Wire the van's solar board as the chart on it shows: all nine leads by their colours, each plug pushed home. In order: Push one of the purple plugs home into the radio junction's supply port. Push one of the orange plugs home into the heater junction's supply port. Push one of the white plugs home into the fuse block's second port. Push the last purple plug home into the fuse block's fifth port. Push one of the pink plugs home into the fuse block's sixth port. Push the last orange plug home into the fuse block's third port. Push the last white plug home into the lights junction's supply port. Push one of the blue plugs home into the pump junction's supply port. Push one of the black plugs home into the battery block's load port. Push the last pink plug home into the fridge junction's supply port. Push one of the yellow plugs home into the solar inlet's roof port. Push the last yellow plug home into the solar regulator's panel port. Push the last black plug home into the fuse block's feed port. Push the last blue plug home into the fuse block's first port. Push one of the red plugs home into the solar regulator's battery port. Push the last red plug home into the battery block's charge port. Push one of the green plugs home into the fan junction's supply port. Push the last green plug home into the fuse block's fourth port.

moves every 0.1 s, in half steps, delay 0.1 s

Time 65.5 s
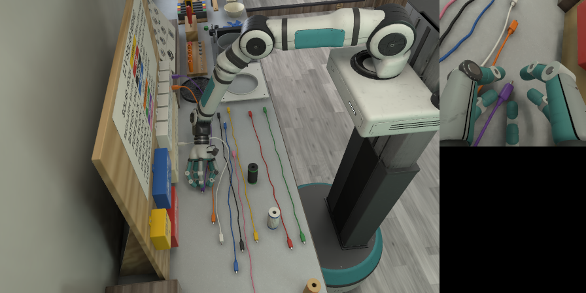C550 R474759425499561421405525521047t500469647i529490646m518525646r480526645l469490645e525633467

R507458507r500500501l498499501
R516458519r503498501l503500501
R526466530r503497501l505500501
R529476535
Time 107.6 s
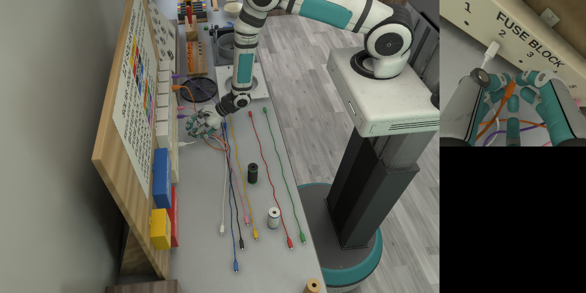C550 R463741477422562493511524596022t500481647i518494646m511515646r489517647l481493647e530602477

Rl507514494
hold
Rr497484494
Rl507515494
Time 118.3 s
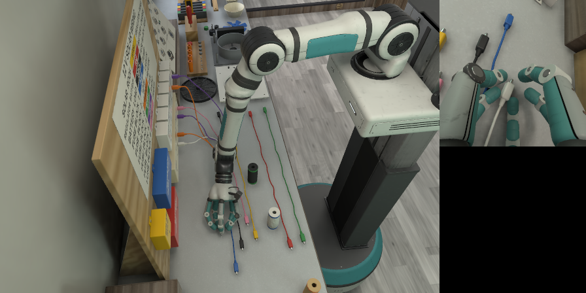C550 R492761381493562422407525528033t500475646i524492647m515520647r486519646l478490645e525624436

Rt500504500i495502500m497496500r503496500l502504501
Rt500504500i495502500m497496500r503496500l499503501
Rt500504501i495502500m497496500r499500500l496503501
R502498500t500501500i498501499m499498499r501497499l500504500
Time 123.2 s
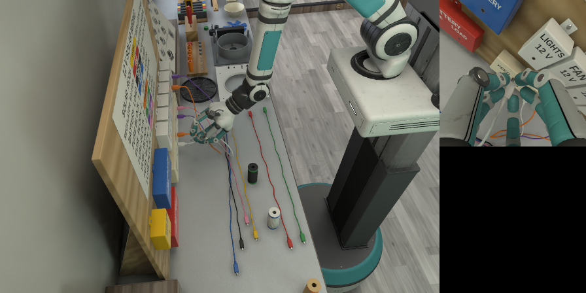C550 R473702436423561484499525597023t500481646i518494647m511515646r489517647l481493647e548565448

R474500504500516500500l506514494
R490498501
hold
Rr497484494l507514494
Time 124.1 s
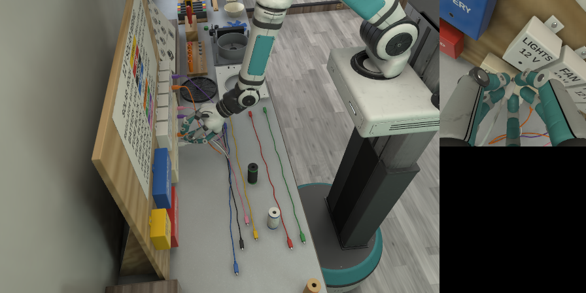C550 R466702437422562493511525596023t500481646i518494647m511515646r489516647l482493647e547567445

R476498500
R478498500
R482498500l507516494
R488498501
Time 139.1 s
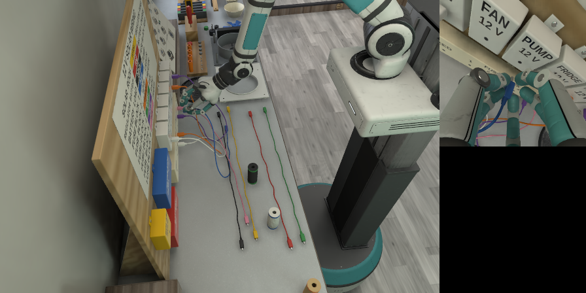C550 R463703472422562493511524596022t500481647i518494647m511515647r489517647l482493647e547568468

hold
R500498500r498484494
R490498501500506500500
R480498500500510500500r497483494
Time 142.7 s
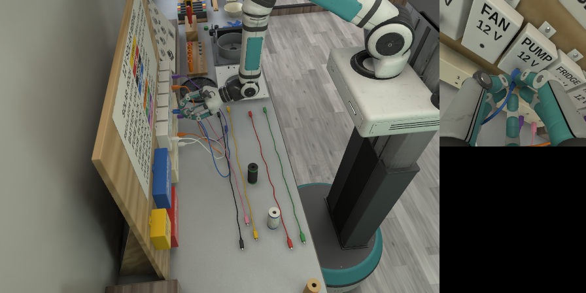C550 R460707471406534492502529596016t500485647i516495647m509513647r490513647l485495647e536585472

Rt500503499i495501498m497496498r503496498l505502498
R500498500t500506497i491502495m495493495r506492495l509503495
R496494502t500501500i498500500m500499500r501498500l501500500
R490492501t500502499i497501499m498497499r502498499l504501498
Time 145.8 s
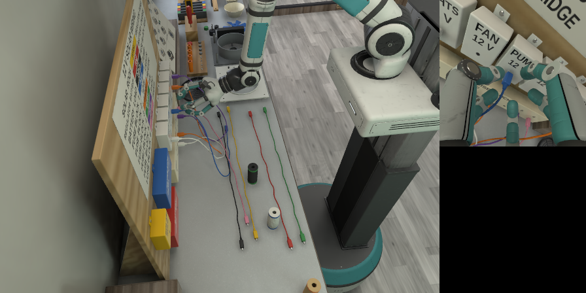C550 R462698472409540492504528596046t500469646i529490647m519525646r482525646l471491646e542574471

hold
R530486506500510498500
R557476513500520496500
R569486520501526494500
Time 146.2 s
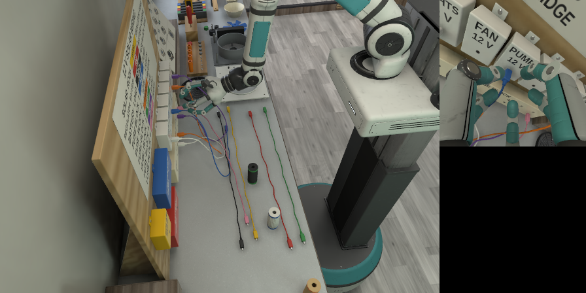C550 R466697473409541497510528595046t500469646i529490647m519525646r482525646l471491646e544572470

R568508526499532494500
R561528533499534494500
R557542537499534492500
R555548539499534492500
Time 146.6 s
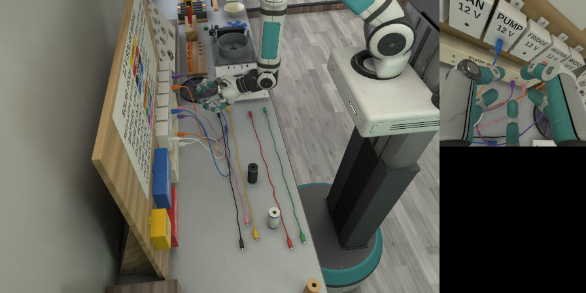C550 R480700479413546518533528590046t500469646i529490647m519525646r482525646l471491646e545569467

R553552539499536492500
R551556538499536492500
R549558540497534494500
R547560540497534494500
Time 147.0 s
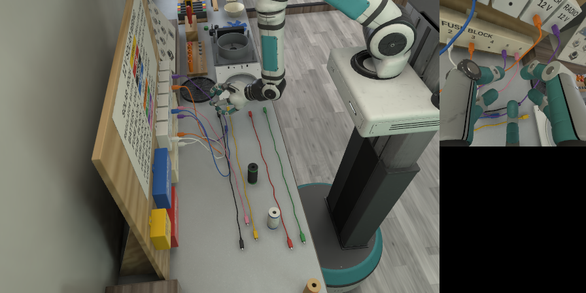C550 R492712488423551539557527578046t500469646i529490647m519525646r482525646l471491646e539577465

R547560540497534492500
R543562538495534494500
R539566537495534494500
R531570535497534494500
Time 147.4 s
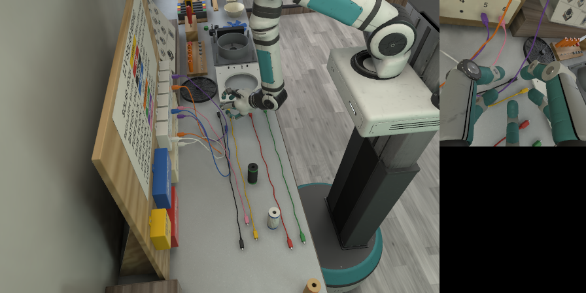C550 R502727498438557554576526560046t500469646i529490647m519525646r482525646l471491646e533588465

R523570532496534496500
R514566527496532498500
R506558523496530498500
R503548516496524498500
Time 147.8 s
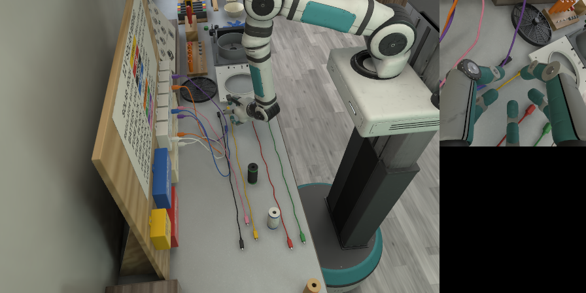C550 R506742505455560566589525538046t500469646i529490647m519525646r482525646l471491646e528602464

R499536510498518498500
R500520504
hold
hold
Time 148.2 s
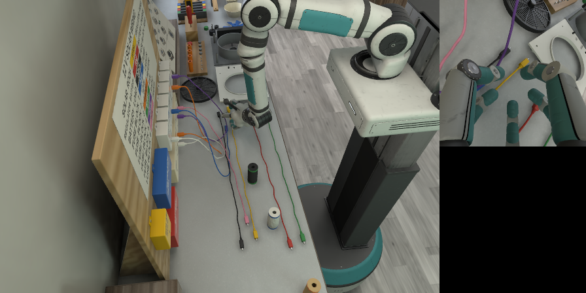C550 R506749506463561570593524528046t500469646i529490647m519525646r482525646l471491646e526609463

hold
R504474500
R506450497
R503432488
R500424480500498500500
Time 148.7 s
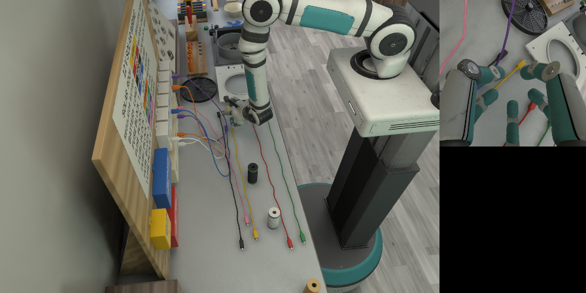C550 R507744506463561570593524528046t500469646i529490647m519525646r482525646l471491646e527603463

R494428477
R492440477
R491462485500500500500
R492484495500498500500
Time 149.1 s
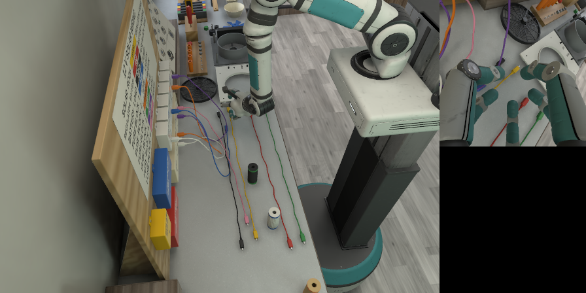C550 R506728501462561569593524529046t500469646i529490647m519525646r482525646l471491646e532588458

R496494502
hold
hold
hold
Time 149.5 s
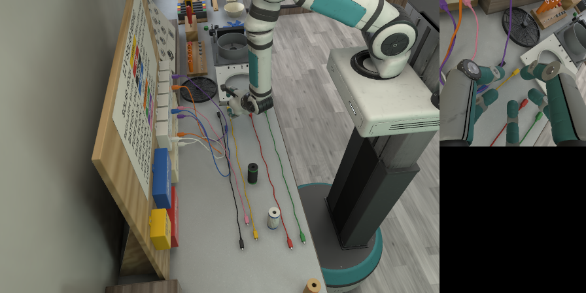C550 R504726500462561569592524530046t500469646i529490647m519525646r482525646l471491646e533586457

hold
hold
R502500502
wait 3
R494498526500488500500
R484496549500478500500
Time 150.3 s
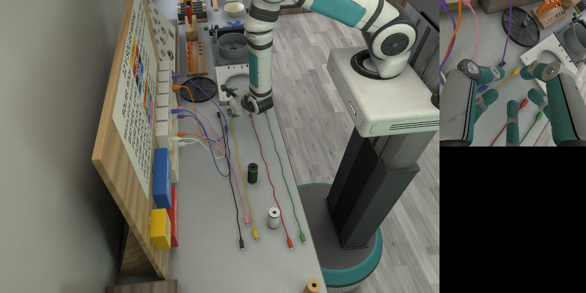C550 R504726501461561569592524531046t500469646i529490647m519525646r482525646l471491646e533586457

R481496563498470500500
R481496565498466502500
R485496561500464502500
R485496555500464500500
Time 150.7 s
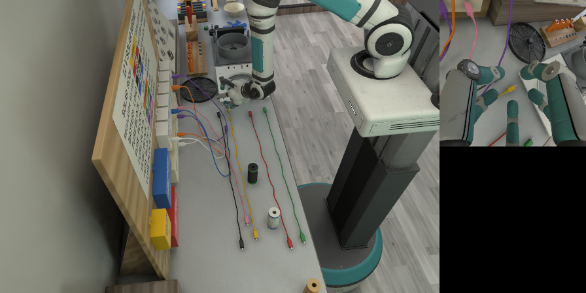C550 R499726514446562557582524551046t500469646i529490647m519525646r482525646l471491646e536586474

R488496549500464500500
R490498545500464502500
R491498541498464502500
R493498538498464500500
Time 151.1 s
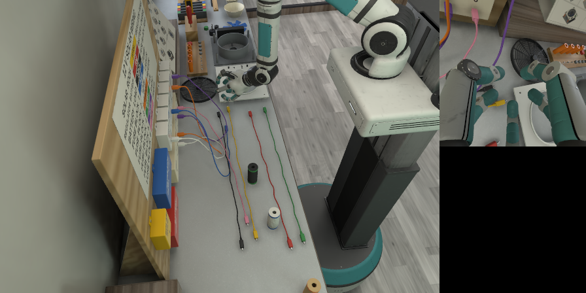C550 R495726524432561541565524572046t500469646i529490647m519525646r482525646l471491646e544586492

R493498536500464500500
R493500536500464500500
R493500536500464500500
R493498534500464502500
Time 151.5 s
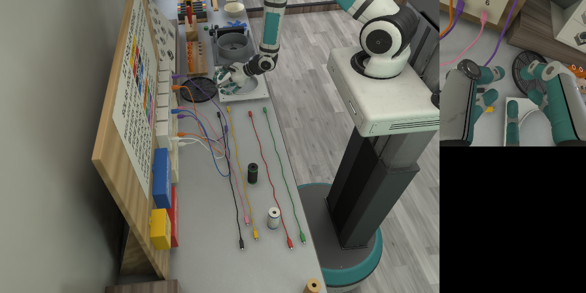C550 R493726532424562521544524587046t500469646i529490647m519525646r482525646l471491646e552586505

R493498532498464502500
R493500532498464500500
R493500532500464500500
R493500532500466500500
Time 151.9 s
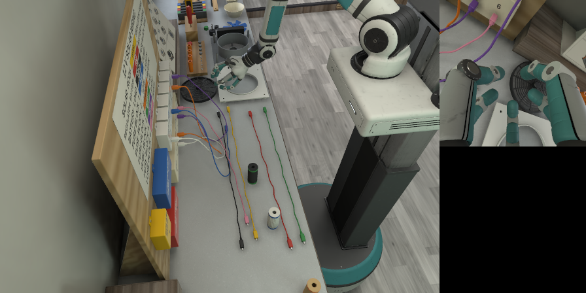C550 R491726539421561500519525595046t500469646i529490647m519525646r482525646l471491646e559590515

R492504529500466500500
R490506527500464500500
R488514525500464500500
R486522519500464500500
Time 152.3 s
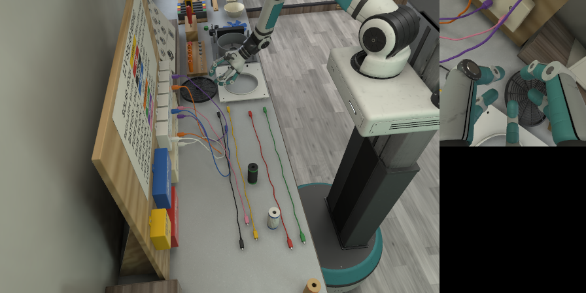C550 R488728545424561479493525597046t500469646i529490647m519525646r482525646l471491646e563597521

R487530511500468500500
R486536505500472500500
R488538499500476500500
R490534495500482500500
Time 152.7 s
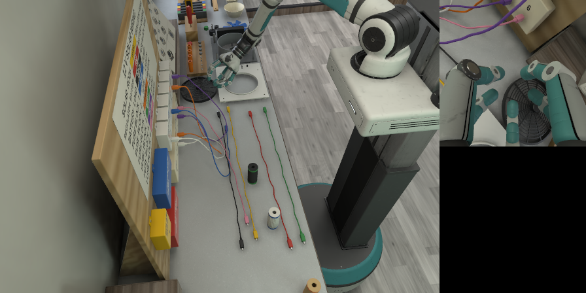C550 R485735547431561461470525592046t500469646i529490647m519525646r482525646l471491646e562611525

R496518496502490500500
hold
R502496498
hold
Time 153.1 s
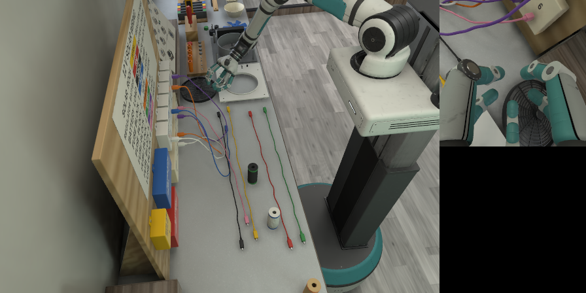C550 R484739547434562457464524590046t500469646i529490647m519525646r482525646l471491646e561618525

hold
hold
R500496496
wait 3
R523494468500498500500
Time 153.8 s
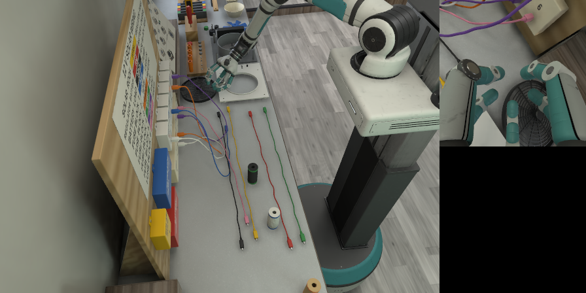C550 R484739546434562457464524590046t500469646i529490647m519525646r482525646l471491646e560618525

R544488435500496500500
R553484418500494502500
R556486412500490502500
R556486412500488500500
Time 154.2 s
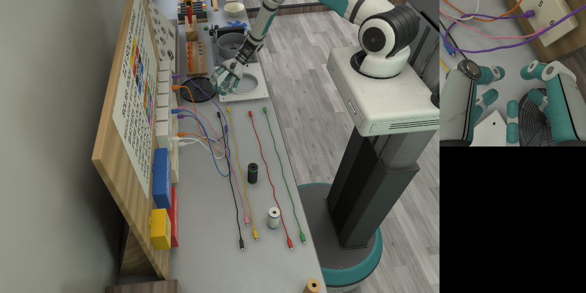C550 R491737535435561456462524589046t500469646i529490647m519525646r482525646l471491646e561609524

R554486412498488500500
R554486412498486500500
R552486410500484500500
R548484408500482500500
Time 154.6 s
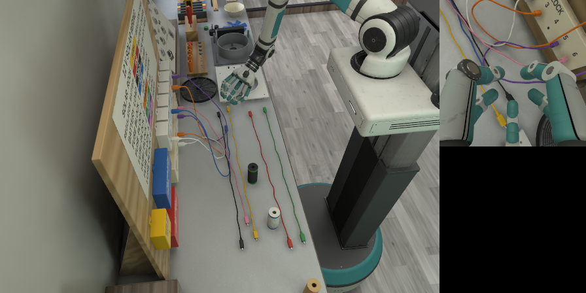C550 R503735515439561450454524585046t500469646i529490647m519525646r482525646l471491646e561600521

R546484408500478500500
R542484407500474500500
R538484405498472498500
R532486404498470498500
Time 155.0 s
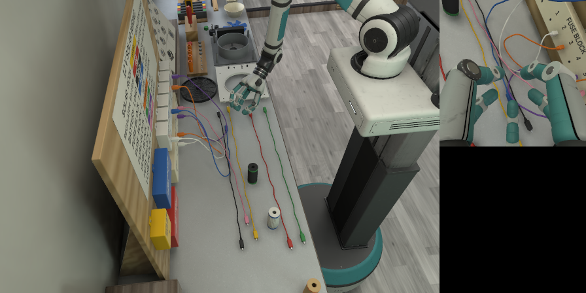C550 R513731495448562441441524577046t500469646i529490647m519525646r482525646l471491646e559593516

R526486404500468500500
R518486401500466500500
R512488399498464500500
R507492398498468500500
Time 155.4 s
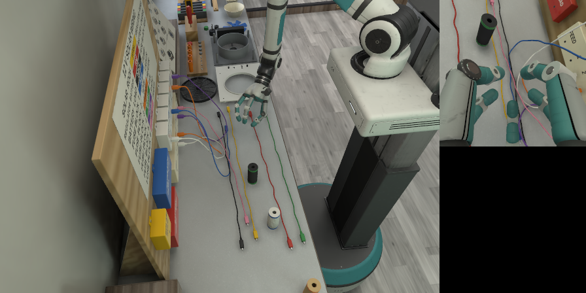C550 R519729473464562430425524561046t500469646i529490647m519525646r482525646l471491646e552589507

R505494398500474500500
R503498398500478500500
R499502398498482500500
R496504399498488502500
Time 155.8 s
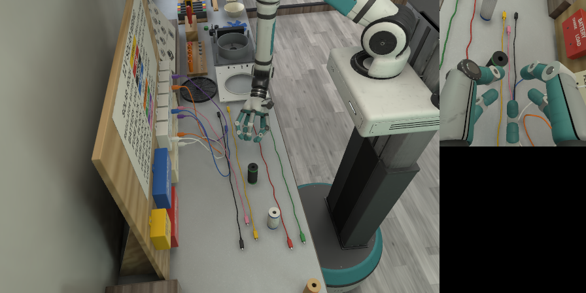C550 R520728450480562424413525543046t500469646i529490647m519525646r482525646l471491646e542588492

R494506399500490502500
R494508399500490500500
R492510399498490500500
R490512401498490500500
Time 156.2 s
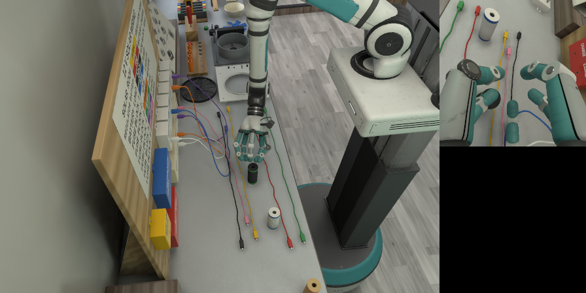C550 R519730427487562423410525535046t500469646i529490647m519525646r482525646l471491646e534589474

R490514401500490502500
R490516401500488502500
R490520403498488500500
R490526405498488500500
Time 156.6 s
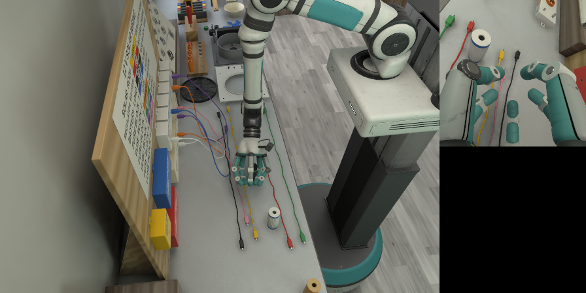C550 R517733404494562422407524527046t500469646i529490647m519525646r482525646l471491646e530593453

R490532409500486502500
R489540419500486502500
R490544433500488500500
R494542453500490500500
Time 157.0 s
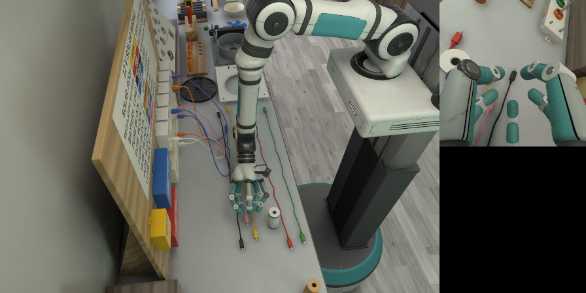C550 R515741383502562421404524516046t500469646i529490647m519525646r482525646l471491646e529601436

R497536470498492500500
R499522488
R500506498500500502500
hold
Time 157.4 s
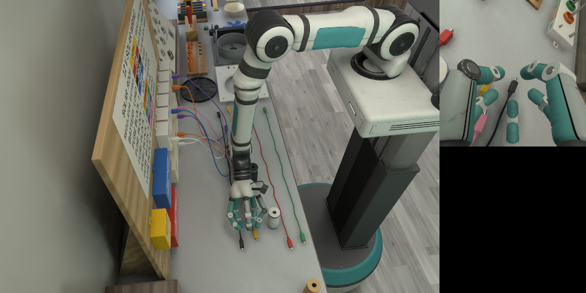C550 R514749375508561421404525510046t500469646i529490647m519525646r482525646l471491646e528611430

R502496502
hold
hold
R502498504
R501498506
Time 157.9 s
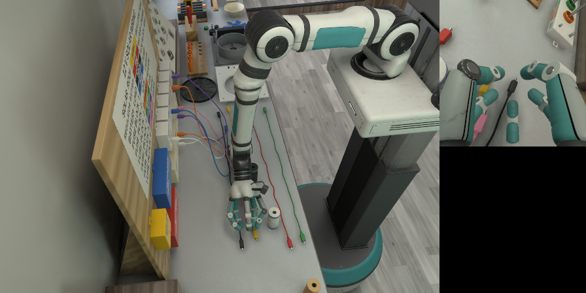C550 R513749375507562421404524511046t500469646i529490647m519525646r482525646l471491646e528610430

hold
hold
hold
R491510485500510500500
R479524468500520500500
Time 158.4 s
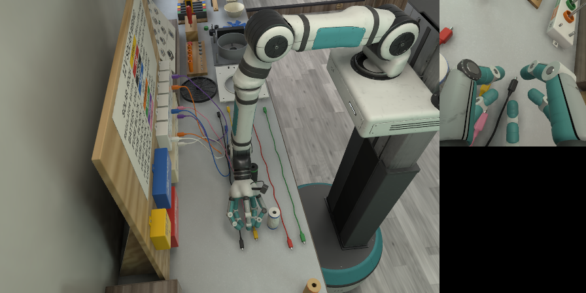C550 R513749376507562421404524511046t500469646i529490647m519525646r482525646l471491646e528610430

R477534464500522500500
R483538468500518500500
R490536481500512500500
R497528492t500501500i499501500m499499500r501499500l502500500
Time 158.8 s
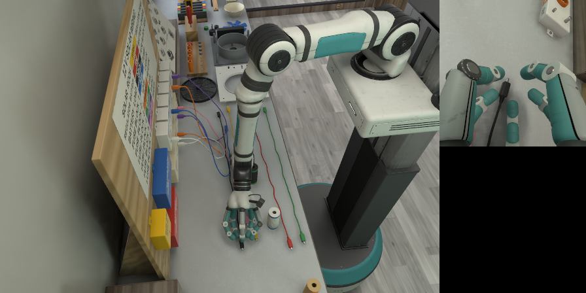C550 R508756368496562421406525524046t500469646i529490647m519525646r482525646l471491646e529617424

R500514500t500504500i495502500m497496500r503497500l505501500
R502504502
R502502500t500504500i495501500m497496500r501497500l504502500
R502502500t500504501i495501500m497496500r501496501l504502500
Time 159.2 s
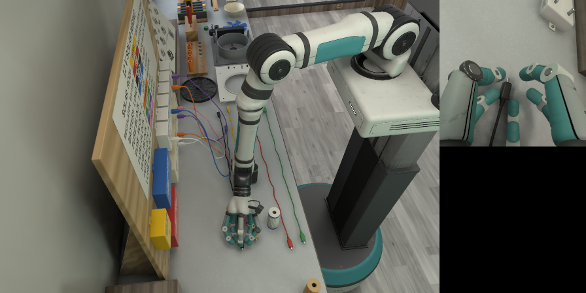C550 R508760367494562422407525527040t500472646i526492647m517522647r485523646l474491647e529622423

Rt500504501i495501500m497496500r501497501l504502500
R502502502t500504500i495502500m497496500r501496501l504502500
Rt500506500i495502500m497496500r502495500l502501500
Rt500506500i495502500m497496500r499499500l499500500
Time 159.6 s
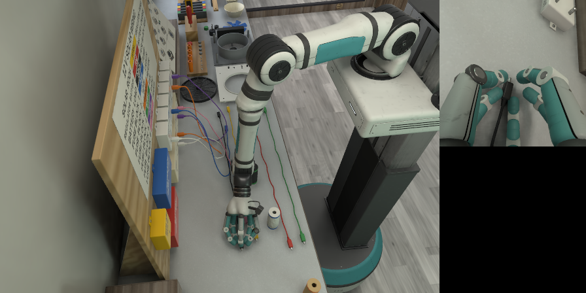C550 R507761367494562422407525527030t500476647i521493647m514518647r488519647l479492647e529622423

Rt500505500i495502500m497496500
Rt500501499i498501499m499499499r501496499l502502499
R504492502t500499500i501500500m500501500r501496500l503503500
R502486502t500499500i502499500l504503500
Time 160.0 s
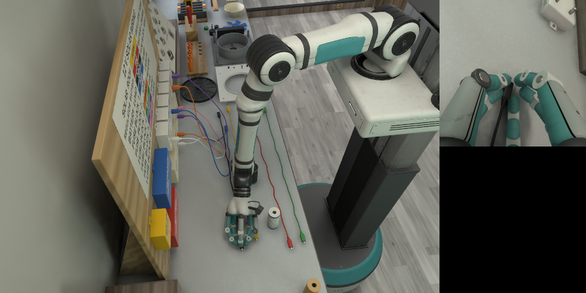C550 R508761367494562422407525527022t500482647i516495647m511514647r488519647l479492646e529622423

R500474500r500496499
R502464500r500495499l504504499
R502452502r500495498
R502440502r500495498l503505498
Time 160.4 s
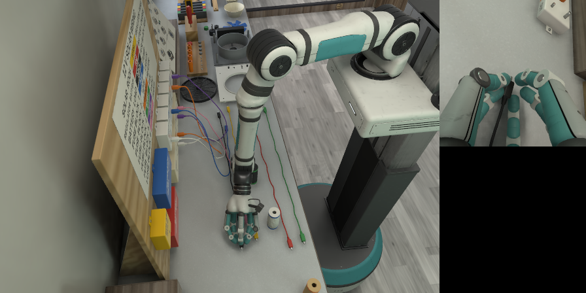C550 R508756367494562422407525527023t500481647i518494647m511515647r489518648l481492648e529617423

R502434498r500494498l503505498
R503432490r499494498
R504434474l503506498
R507438462
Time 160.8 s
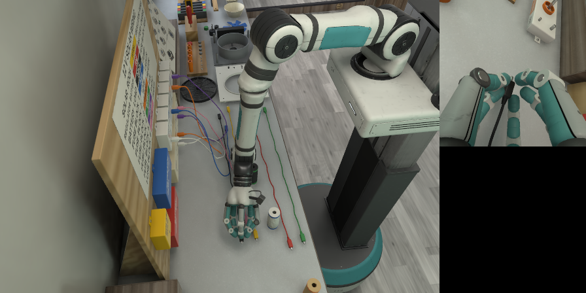C550 R508743366494562422407525527023t500481647i518494647m511516647r490517647l482492647e532604423

R508442454r499493498
R508442453
R508442453l503507497
R508444453r498492497
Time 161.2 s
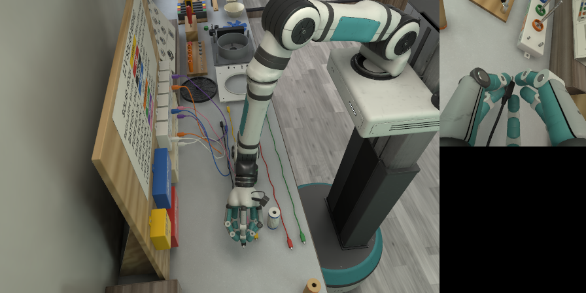C550 R509730356494562422407525527023t500481647i518494647m511516647r489517647l482492647e538593417

R508444453l503508497
R506444452
R506444452r498492497
R508444453r498491497
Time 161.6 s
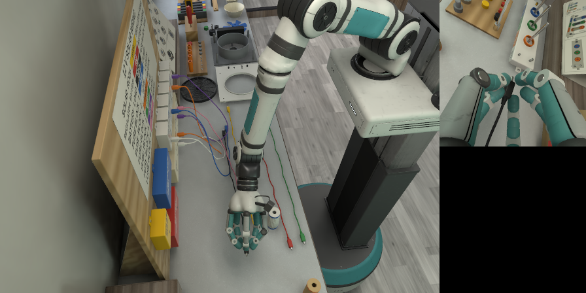C550 R510718345494562422407525527023t500481647i518494647m511516647r489517647l482493647e545584413

R507450460l504509497
R507460468
R503478484r498490497
R502492496
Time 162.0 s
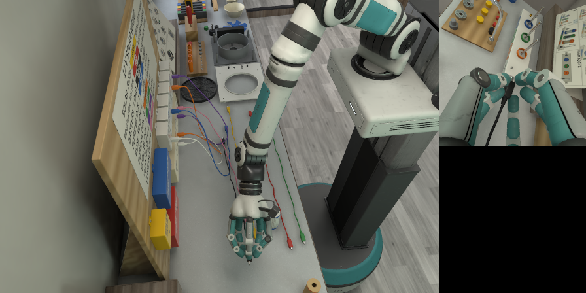C550 R512707335494562422407525527023t500481647i518494647m511516647r489517647l481493647e552577411

Rl504510496
hold
Rr499489497
Rl504510496
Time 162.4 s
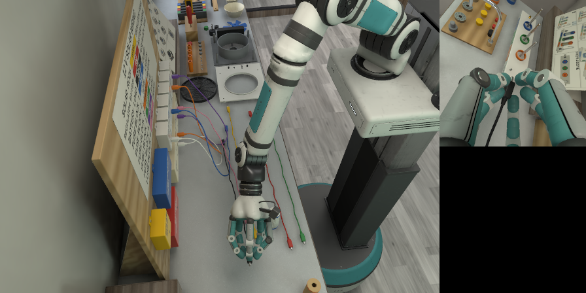C550 R512707334494562422407525527023t500481647i518494647m511516647r489517647l481493647e552576410

Rl505511496
Rr499488496
hold
hold
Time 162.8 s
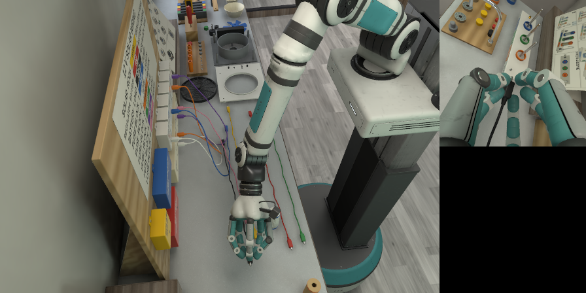C550 R512707334494562422407525527023t500481647i518494647m511516647r489517647l481493647e552577410

R503498490
R504500478r498488495l506512496
R504500474500500502500r498487495
R506500474
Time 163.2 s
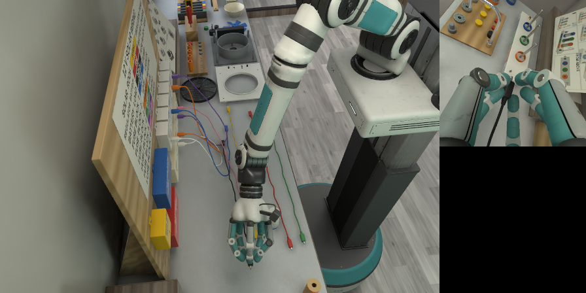C550 R512707332494562422407525527022t500481647i518494647m511516647r489517647l481493647e553577409

R506500474
R504500474l506513495
R504500474
R504500476r498486495
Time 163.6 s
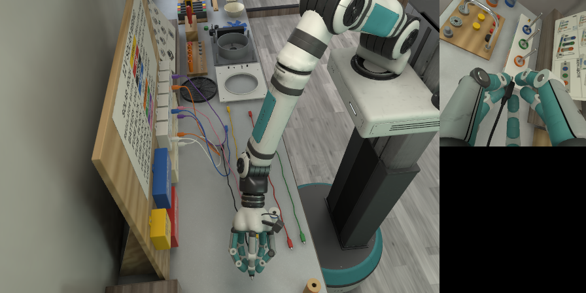C550 R512708325494562422407524526022t500481647i518494647m511516647r489517647l481493647e554579406

R503498488
hold
Rl507514495
hold
